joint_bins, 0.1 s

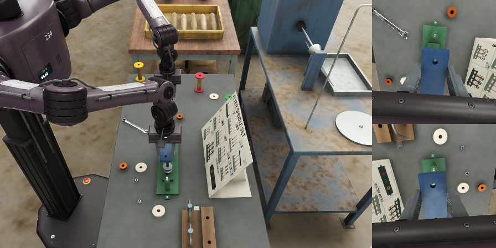R joints 98 6 -116 72 -68 15 50, 541 -22 259, -1 0 -100, -96 -29 0, 41. L joints 105 58 -121 108 -70 2 65, 448 289 260, -1 0 -100, 96 29 -1, 41. Torso joints 870. Base. Camera 789 -678 1124, -18 67 -72, 96 27 2

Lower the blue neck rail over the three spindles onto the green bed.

127 126 128 126 128 128 129 73 128 130 127 128 128 127 126 73 128 128 128 128
